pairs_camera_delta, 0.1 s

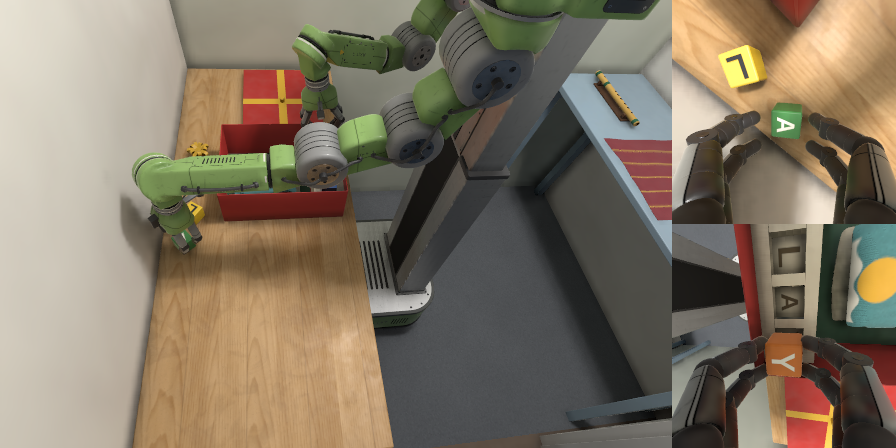R -35 -269 1069, 7 52 85, -99 12 0, 35, tips 18 -24 146, 18 26 146, -18 26 146, -18 -25 146. L -384 25 931, -20 45 87, 70 69 -19, 53, tips 18 35 146, 18 -34 147, -18 -34 146, -18 35 146. Base. Camera 894, 10 -53 -84

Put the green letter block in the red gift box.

R: position x=+0 y=+2 z=+4 grip=-15 thumb thumb_x=+0 thumb_y=+16 thumb_z=-5 index index_x=+0 index_y=-25 index_z=-9 middle middle_x=+0 middle_y=-25 middle_z=-9 ring ring_x=+0 ring_y=+23 ring_z=-8 | L: position x=-1 y=+4 z=+7 grip=+1 thumb thumb_x=+0 thumb_y=+0 thumb_z=+0 index index_x=+0 index_y=+0 index_z=+0 middle middle_x=+0 middle_y=+0 middle_z=+0 ring ring_x=+0 ring_y=+0 ring_z=+0 | base forward=+0 left=+0 turn_left=+0.0
